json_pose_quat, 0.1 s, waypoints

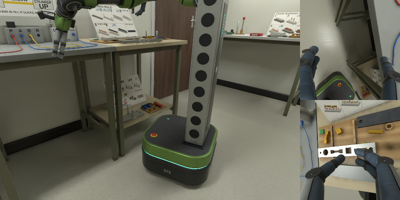R 449 -140 1049, 49 10 -87, -32 -90 -29, 20, tips 0 -19 145, 12 18 147, -12 18 146. L 387 587 879, 44 6 -90, 72 -62 31, 126, tips 0 75 145, 12 -74 147, -12 -74 147. Base. Camera -309 1108 974, 42 -82 -39, -89 -46 1
{"right": {"position": [0.449, -0.140, 1.049], "rotation": [0.103, -0.946, 0.194, -0.237], "gripper": 0.020, "thumb": [0.000, -0.019, 0.145], "index": [0.012, 0.018, 0.147], "middle": [-0.012, 0.018, 0.146]}, "left": {"position": [0.387, 0.587, 0.879], "rotation": [0.072, 0.875, 0.427, 0.215], "gripper": 0.126, "thumb": [0.000, 0.075, 0.145], "index": [0.012, -0.074, 0.147], "middle": [-0.012, -0.074, 0.147]}, "base": [0.000, 0.000, 0.000]}

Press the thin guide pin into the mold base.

{"right": {"position": [0.449, -0.140, 1.011], "gripper": 0.019, "thumb": [0.000, -0.019, 0.146]}, "left": {"position": [0.387, 0.587, 0.840], "rotation": [0.072, 0.875, 0.427, 0.216]}, "base": [0.001, 0.000, 0.000]}
